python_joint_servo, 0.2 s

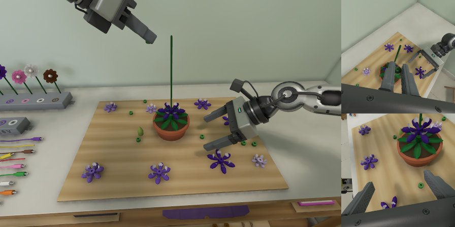R joints 93 74 -112 116 -60 34 -52, 415 -186 101, 25 70 -67, 94 -34 0, 100. L joints 132 24 -118 92 -37 37 -22, 498 -40 349, 28 -69 -67, -93 -37 0, 14. Torso joints 341. Base. Head -11 42. Camera 122 -16 461, 73 -14 -67, -19 -98 0
right.servo_j([1.623, 1.292, -1.961, 2.021, -1.042, 0.588, -0.916])
right.gripper.move(0.100)
left.servo_j([2.300, 0.428, -2.060, 1.597, -0.638, 0.647, -0.377])
left.gripper.move(0.014)
torso.move(0.341)
base.move(0.000, 0.000, 0.000)
head.move(-0.194, 0.734)

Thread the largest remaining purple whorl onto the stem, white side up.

right.servo_j([1.556, 1.376, -1.918, 2.002, -0.908, 0.736, -1.207])
left.servo_j([2.275, 0.336, -2.025, 1.473, -0.622, 0.686, -0.372])
left.gripper.move(0.011)
